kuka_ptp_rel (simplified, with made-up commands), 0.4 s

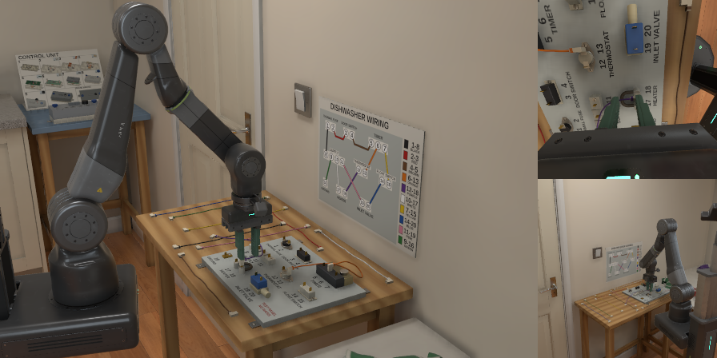R joints -10 30 109 0 42 -96, 436 3 64, 0 0 -100, -96 -27 0, 26. Torso joints 462. Base. Camera 216 -1306 723, 19 92 -34, 98 -21 -1

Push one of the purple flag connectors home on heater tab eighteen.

PTP_REL {A1 -0.03, A2 0.94, A3 0.40, A4 0.00, A5 -1.34, A6 0.03}
GRIP(25.8)
